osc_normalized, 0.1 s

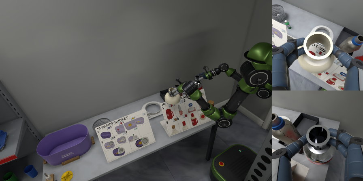R 615 71 288, 78 24 -57, 30 -95 2, 38, tips 0 -26 144, 12 29 146, -12 29 146. L 475 463 404, 73 23 -65, 30 -95 -1, 49, tips 0 35 145, 12 -32 146, -12 -32 146. Base. Camera -336 1094 1205, 74 -31 -60, -47 -87 -14

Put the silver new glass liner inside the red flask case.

[0.002, 0.004, -0.066, 0.000, 0.000, 0.000, 0.63, 0.000, 0.000, 0.000, 0.000, 0.000, 0.000, 0.000, 0.000, 0.000, 0.000, 0.000, 0.000, 0.000, 0.000, 0.000, 0.45, 0.000, 0.000, 0.000, 0.000, 0.000, 0.000, 0.000, 0.000, 0.000, 0.000, 0.000, 0.000]
